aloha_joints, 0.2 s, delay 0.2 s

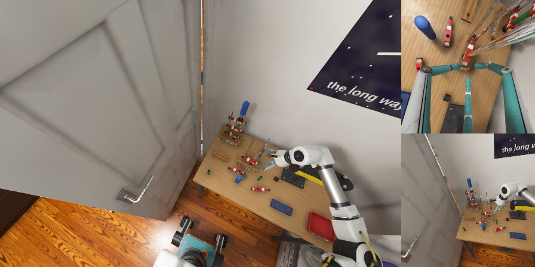R joints 87 50 -70 86 -88 81 -133, 663 -164 100, 14 34 -93, 97 -25 5, 39, tips 0 -26 199, 22 13 199, -22 13 200. Torso joints 201. Base. Camera 215 19 984, 46 21 -86, 40 -91 -1
[1.525, 0.876, -1.214, 1.496, -1.533, 1.411, -2.321, 0.22, 0.000, -0.026, 0.199, 0.022, 0.013, 0.199, -0.022, 0.013, 0.200, 0.201, 0.000, 0.000, 0.000]

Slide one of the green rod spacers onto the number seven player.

[1.610, 0.949, -1.254, 1.769, -1.692, 1.484, -1.820, 0.22, 0.000, -0.026, 0.199, 0.022, 0.012, 0.199, -0.023, 0.013, 0.199, 0.202, 0.000, 0.000, 0.000]
